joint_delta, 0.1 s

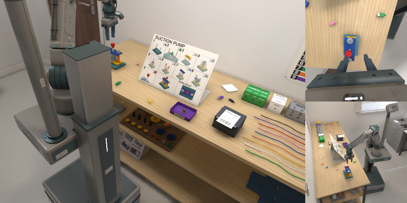R joints 43 27 -26 91 13 65 91, 309 -464 215, 1 1 -100, -28 96 1, 48. Torso joints 501. Base. Camera -739 370 751, 49 -62 -62, -75 -66 7

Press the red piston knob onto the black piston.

R481454491552483493508500 B500500500
